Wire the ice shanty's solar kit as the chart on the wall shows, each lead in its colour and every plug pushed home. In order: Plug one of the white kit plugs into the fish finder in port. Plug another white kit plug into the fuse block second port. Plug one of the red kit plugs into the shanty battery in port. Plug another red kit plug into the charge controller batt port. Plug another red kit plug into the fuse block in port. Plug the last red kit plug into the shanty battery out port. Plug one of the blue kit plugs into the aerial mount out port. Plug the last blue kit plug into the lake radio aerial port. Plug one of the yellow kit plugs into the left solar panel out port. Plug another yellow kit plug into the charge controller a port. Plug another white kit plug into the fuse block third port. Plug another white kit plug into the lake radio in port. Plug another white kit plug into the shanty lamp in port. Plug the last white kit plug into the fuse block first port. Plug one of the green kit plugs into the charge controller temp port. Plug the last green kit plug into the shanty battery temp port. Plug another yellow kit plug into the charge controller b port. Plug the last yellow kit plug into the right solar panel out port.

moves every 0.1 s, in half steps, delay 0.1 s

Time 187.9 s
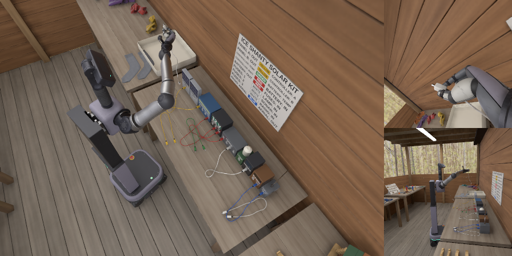C559 R462721556450492586587500550003t513527605i513549606m505538553r492537546e468741435

hold
hold
hold
hold
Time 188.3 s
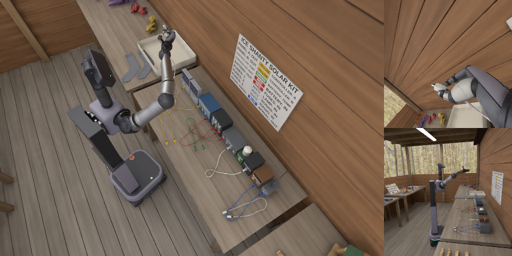C559 R462721556450492586587500550003t513527605i513549606m505538553r492537546e468741435

B497496500
B490485500
B481473500
B474463500
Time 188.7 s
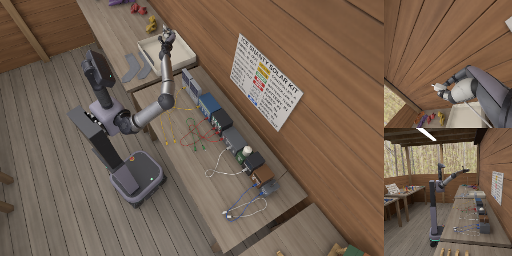C559 R462721554450492586587500550003t513527605i513549606m505538553r492537546e468741432

B472460499
B475465500
B482475500
B492488500
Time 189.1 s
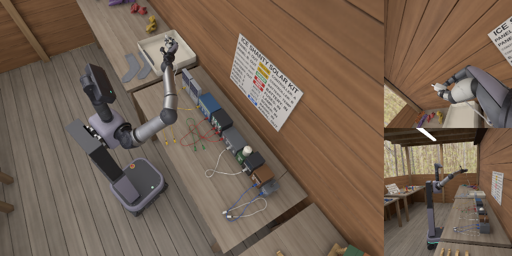C559 R467720530450491586587500550003t513527605i513549606m505538553r492537546e472741412

hold
hold
hold
hold
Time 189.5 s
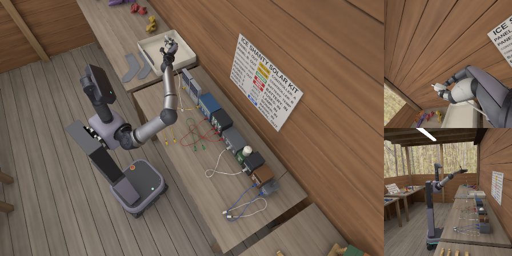C559 R467721532450492586587500550003t513527605i513549606m505538553r492537546e472741409

hold
hold
hold
hold
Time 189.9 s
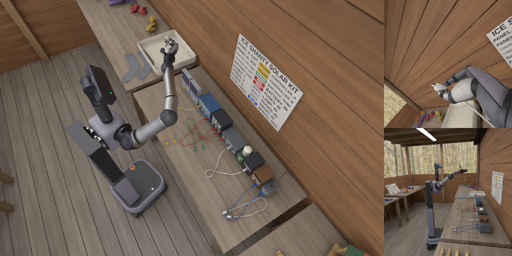C559 R467721530450492586587500550003t513527605i513549606m505538553r492537546e473741409

hold
R508538486496516498500
R518576471493534496500
R527612449488552496500
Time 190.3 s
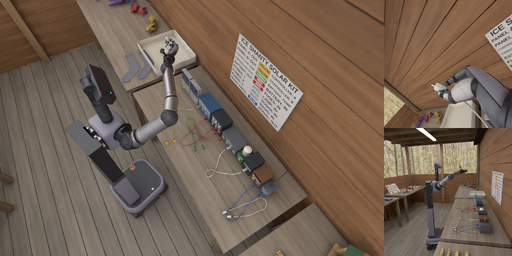C559 R469726529456494590590500544003t513527605i513549606m505538553r492537546e475744408

R533624429487560495500t501516495i503484494
R535628412485562494500t501519493i503481492
R539626401484562496500t502521491i504479490
R545622395483560498500t502523490i502476488
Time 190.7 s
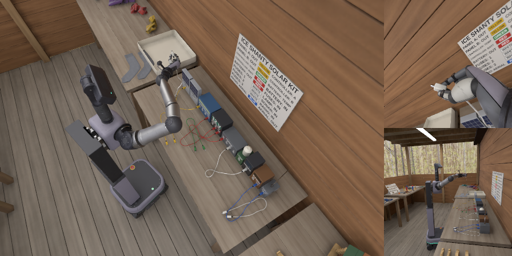C559 R475744519484501599599500516002t512528605i517548606m505538553r492537546e478749403

R549620390482558500500t506525489i501474486
R555616389481556501500t508528487i504472485
R557614385481552501500i505473485
R559612384482550504500
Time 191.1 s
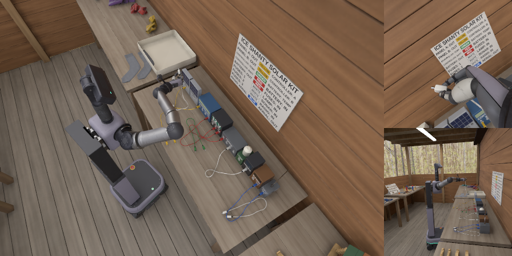C559 R484763502515510598599500485002t510528604i514548606m505538553r492537546e480752395

R560610383482548504500t508528487e514548453
R562610384481546506500
R564608384482544508500
R564608384482542508500
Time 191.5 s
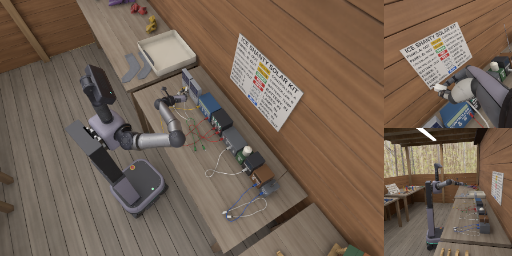C559 R497783480542521589591500458002t513528604i513548606m505538553r492537546e483761385

R567606384484540509500
R567606384484536509500
R568606385483534511500
R570606386484532514500
